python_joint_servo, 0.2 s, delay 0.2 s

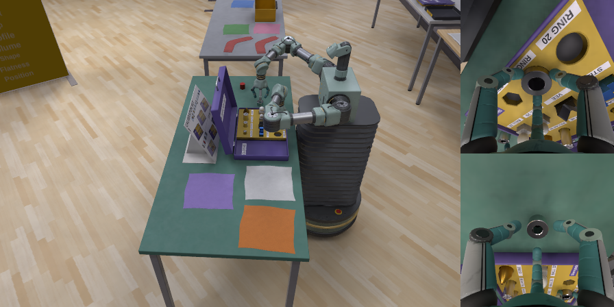R joints 107 52 -111 111 -112 95 58, 462 -276 57, 0 0 -100, -86 50 0, 60, tips 0 -38 146, 33 19 146, -32 18 146. L joints 89 16 -88 123 -127 113 144, 354 15 45, 0 0 -100, 27 96 0, 49, tips 0 31 147, 29 -17 146, -29 -16 146. Torso joints 254. Base. Camera 485 1786 1354, 7 -75 -66, -100 -7 -4
right.servo_j([1.872, 0.906, -1.937, 1.936, -1.949, 1.658, 1.014])
right.gripper.move(0.060)
right.move_thumb(0.000, -0.038, 0.146)
right.move_index(0.033, 0.019, 0.146)
right.move_middle(-0.032, 0.018, 0.146)
left.servo_j([1.546, 0.288, -1.530, 2.144, -2.224, 1.972, 2.511])
left.gripper.move(0.049)
left.move_thumb(0.000, 0.031, 0.147)
left.move_index(0.029, -0.017, 0.146)
left.move_middle(-0.029, -0.016, 0.146)
torso.move(0.254)
base.move(0.000, 0.000, 0.000)

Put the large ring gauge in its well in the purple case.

right.servo_j([1.822, 0.903, -1.940, 1.942, -1.977, 1.616, 1.048])
right.gripper.move(0.058)
right.move_thumb(0.000, -0.036, 0.146)
right.move_index(0.031, 0.018, 0.146)
right.move_middle(-0.032, 0.018, 0.147)
left.servo_j([1.546, 0.289, -1.528, 2.144, -2.223, 1.971, 2.511])
left.gripper.move(0.066)
left.move_thumb(0.000, 0.041, 0.147)
left.move_index(0.036, -0.021, 0.146)
left.move_middle(-0.036, -0.020, 0.146)
